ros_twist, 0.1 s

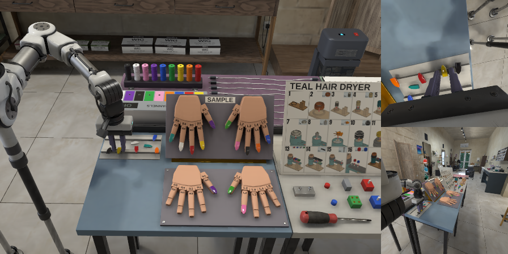R 518 140 888, 0 0 -100, -100 -9 0, 22. Base. Camera 823 -661 1665, -6 77 -64, 100 9 2

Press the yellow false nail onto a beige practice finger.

twist: {linear: {x: -0.001, y: 0.000, z: -0.004}, angular: {x: 0.00, y: 0.00, z: 0.00}}
gripper: {position: 0.022}
cmd_vel: {linear: {x: 0.000, y: 0.000}, angular: {z: 0.00}}
